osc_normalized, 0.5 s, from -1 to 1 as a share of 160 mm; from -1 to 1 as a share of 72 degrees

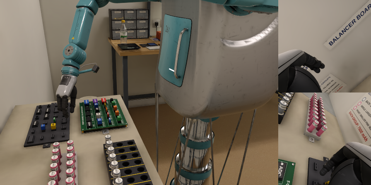R 456 -149 73, 0 0 -100, 50 86 1, 12, tips 15 28 124, 16 65 126, 6 44 73. L 516 -36 506, 0 0 -100, -100 0 0, 96, tips 15 12 123, 21 -106 124, 4 -106 125. Base. Camera 397 654 476, -23 -89 -39, -97 25 0

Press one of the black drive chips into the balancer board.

[0.658, -0.226, -0.064, 0.009, -0.003, -0.644, 0.77, 0.002, 0.008, 0.003, -0.009, -0.007, 0.004, 0.000, 0.000, 0.000, 0.000, 0.000, 0.000, 0.000, 0.000, 0.000, -1.00, 0.000, 0.000, 0.000, 0.000, 0.000, 0.000, 0.000, 0.000, 0.000, 0.000, 0.000, 0.000]
